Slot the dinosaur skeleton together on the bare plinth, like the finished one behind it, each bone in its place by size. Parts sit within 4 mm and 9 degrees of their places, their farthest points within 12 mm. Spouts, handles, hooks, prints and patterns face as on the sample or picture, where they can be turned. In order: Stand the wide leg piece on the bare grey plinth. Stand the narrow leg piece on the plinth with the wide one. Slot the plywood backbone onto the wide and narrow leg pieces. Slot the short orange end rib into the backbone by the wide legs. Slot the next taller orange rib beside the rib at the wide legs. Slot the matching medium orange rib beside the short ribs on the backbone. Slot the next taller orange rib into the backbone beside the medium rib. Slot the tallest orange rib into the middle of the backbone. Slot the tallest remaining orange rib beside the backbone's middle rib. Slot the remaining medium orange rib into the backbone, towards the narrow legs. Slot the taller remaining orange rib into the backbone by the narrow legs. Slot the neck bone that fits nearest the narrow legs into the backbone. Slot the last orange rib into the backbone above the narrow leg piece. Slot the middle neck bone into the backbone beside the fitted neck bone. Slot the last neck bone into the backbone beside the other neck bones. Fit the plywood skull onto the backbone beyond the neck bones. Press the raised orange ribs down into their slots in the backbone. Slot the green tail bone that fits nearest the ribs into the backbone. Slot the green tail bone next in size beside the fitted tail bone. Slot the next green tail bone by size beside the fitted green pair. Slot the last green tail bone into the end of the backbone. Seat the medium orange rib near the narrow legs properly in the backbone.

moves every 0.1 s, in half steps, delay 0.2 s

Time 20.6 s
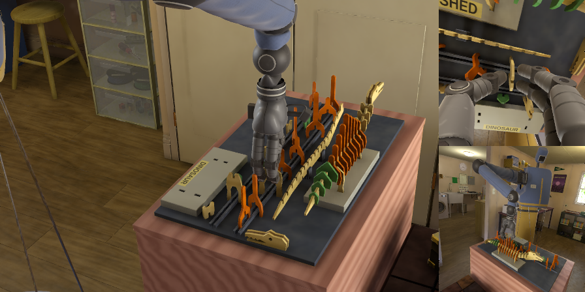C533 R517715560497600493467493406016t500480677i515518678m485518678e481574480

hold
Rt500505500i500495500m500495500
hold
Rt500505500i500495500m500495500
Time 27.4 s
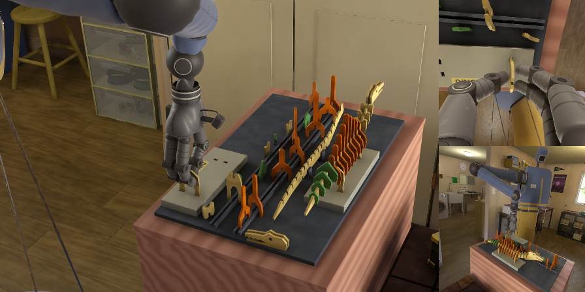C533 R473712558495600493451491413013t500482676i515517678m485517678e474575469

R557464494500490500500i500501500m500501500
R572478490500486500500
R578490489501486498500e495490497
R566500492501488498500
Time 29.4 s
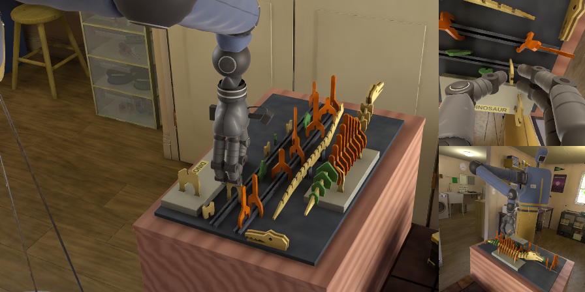C533 R497713555497600494464494407016t500480676i515519678m485519678e474575470

R498506501
R498500501
hold
Rt500503500i500496500m500496500
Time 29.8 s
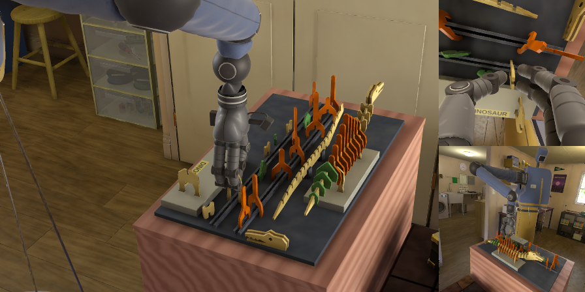C533 R497716555497600494464494407016t500480676i515519678m485519678e474577470

Rt500504500
Rt500504500i500495500m500495500
Rt500504500i500495500m500495500
Rt500504500i500495500m500495500
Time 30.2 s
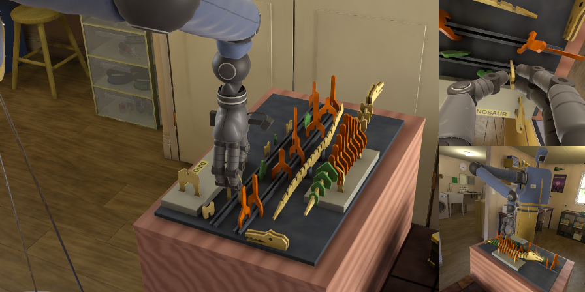C533 R497716555497600494464494407009t500484676i515515678m485515678e474577470

Rt500504500i500495500m500495500
Rt500501500i500495500m500495500
Rt500504498i500497498m500497498
Rt500514493i500490495m500490495
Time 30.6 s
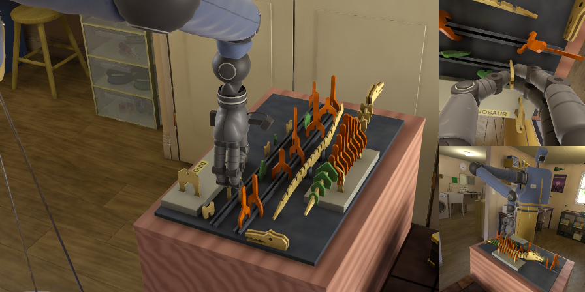C533 R497716555497600494464494407002t500486677i515511679m485511679e474576470

Rt500523488i500484492m500484492
Rt500524487i500482491m500482491
Rt500523488
hold
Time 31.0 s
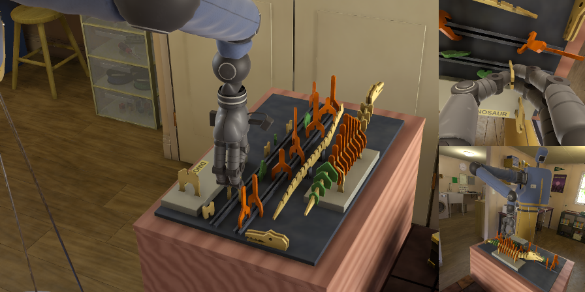C533 R497716555497600494464494407000t500489675i515510677m485510677e474577470

hold
R499490502
R497478503
R494464510e498480501
R493454519498502501500
R490450540498504501500
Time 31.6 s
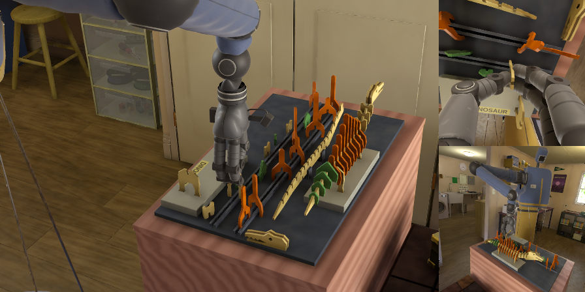C533 R497712556498600494464494407000t500489675i515510677m485510677e474574470

R486458562498508501500
R478476585499510502500
R478490600498512501500e550500583
R478496600498512501500e549500586
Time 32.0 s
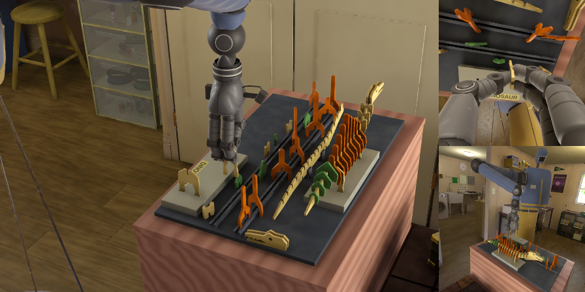C533 R494704568497600494459493409000t500489675i515510677m485510677e480570479

R479502587500510500500e538506577
R482514563500508500500
R487522541500506500500
R493522521
